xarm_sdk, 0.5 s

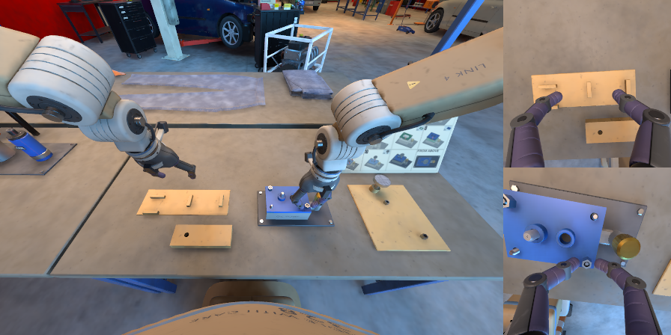R 352 -163 79, 0 -1 -100, 11 -99 1, 20, tips 0 -19 146, 0 18 147. L 410 217 143, 31 0 -95, -2 -100 0, 72, tips 0 45 146, 0 -44 147. Base. Head 0 48. Camera 107 1 517, 67 0 -75, 0 -100 0
right.set_servo_cartesian([351.7, -162.6, 78.8, 179.7, -0.1, 6.5])
right.set_gripper_position(137)
right.move_thumb(0.0, -18.8, 146.0)
right.move_index(0.0, 18.1, 146.6)
left.set_servo_cartesian([410.4, 216.8, 142.9, -179.7, -17.9, -1.3])
left.set_gripper_position(483)
left.move_thumb(0.0, 44.5, 146.0)
left.move_index(0.0, -43.7, 146.8)
base.move(0.0, 0.0, 0.0)
head.move(0.1, 48.0)

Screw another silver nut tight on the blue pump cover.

right.set_servo_cartesian([352.0, -163.0, 78.5, 179.7, 0.1, 61.8])
right.set_gripper_position(136)
right.move_thumb(0.0, -18.4, 146.0)
right.move_index(0.0, 18.5, 146.7)
left.set_servo_cartesian([410.6, 216.6, 143.0, -179.7, -17.9, -1.3])
left.set_gripper_position(481)
left.move_thumb(0.0, 44.4, 146.0)
left.move_index(0.0, -43.6, 146.9)
base.move(0.1, 0.2, 0.0)
